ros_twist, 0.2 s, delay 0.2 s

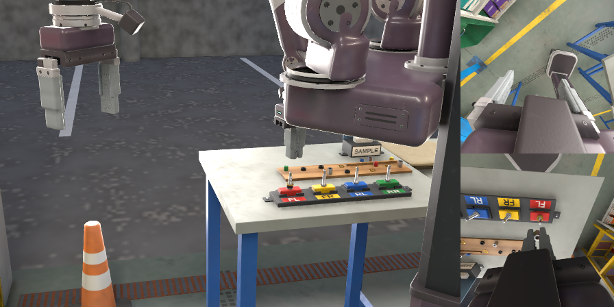R 284 -201 122, 1 -1 -100, 52 86 0, 12. L 323 433 357, 0 0 -100, 0 -100 0, 94. Base. Camera -262 970 562, 50 -80 -33, -85 -53 1

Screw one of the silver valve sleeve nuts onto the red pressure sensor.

right_twist: {linear: {x: 0.001, y: 0.003, z: -0.015}, angular: {x: -0.01, y: -0.02, z: 0.12}}
right_gripper: {position: 0.000}
left_twist: {linear: {x: 0.000, y: 0.000, z: 0.000}, angular: {x: 0.00, y: 0.00, z: 0.00}}
left_gripper: {position: 0.094}
cmd_vel: {linear: {x: 0.000, y: 0.000}, angular: {z: 0.00}}
